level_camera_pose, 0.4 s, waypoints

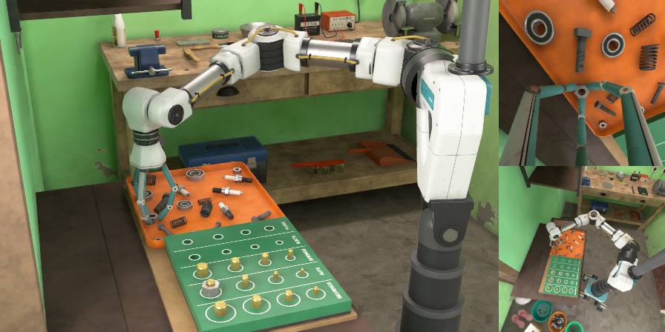R -243 799 1453, 0 100 0, 72 0 -70, 22, tips 0 -17 198, 15 9 199, -15 8 198. Base. Camera 825, 0 41 91, 100 1 0
R439700613500600500572500430022t500500500i500500500m500500500 B500500500

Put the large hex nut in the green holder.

R439696613500600500572500431007t500511497i485491495m516492494 B500499500
